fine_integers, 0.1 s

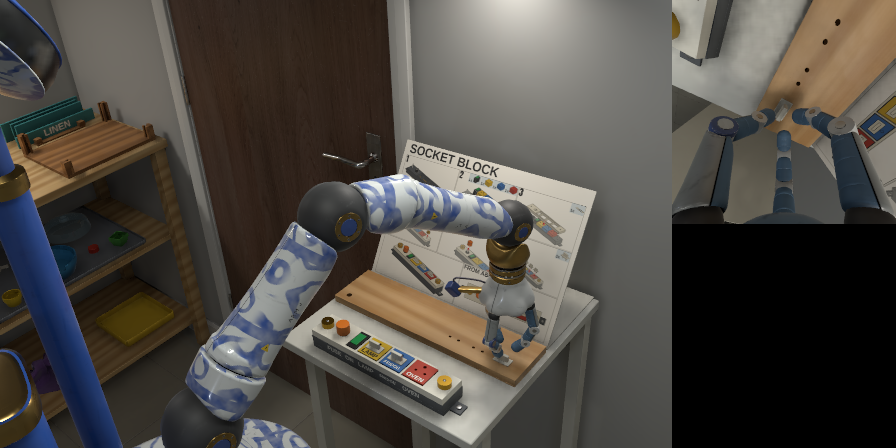R 607 -17 54, -1 0 -100, 96 27 -1, 23, tips 0 -20 147, 17 10 146, -16 10 147. Base. Camera -102 -731 934, 41 75 -52, 84 -53 -10
60719,-1668,5449,-19013,-24964,67,2306,0,-2002,14690,1710,965,14642,-1637,952,14663,0,0,0

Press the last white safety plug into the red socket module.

60726,-1662,4425,-19014,-24965,67,2315,0,-2022,14699,1727,961,14638,-1626,927,14633,1,5,1
